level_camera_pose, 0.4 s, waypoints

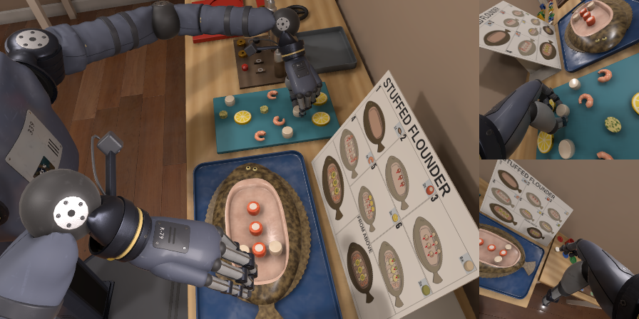R -106 514 226, 0 100 0, 100 0 0, 96, tips 15 -12 123, 21 106 124, 4 106 125, -13 107 122, -28 104 102. L 69 783 780, 0 100 0, -36 0 93, 12, tips 15 -27 124, 16 -65 125, 7 -43 68, -10 -40 61, -21 -40 55. Base. Camera 824, -9 78 62, 99 11 0
R473628307500600500600500500096t500500500i500500500m500500500r500500500l500500500 L517696445500600500464500593012t500500500i500500500m500500500r500500500l500500500 B500500500

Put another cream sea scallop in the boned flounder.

L512686433500600500465500594000t501489497i501510498m500500497r500499497l500499497
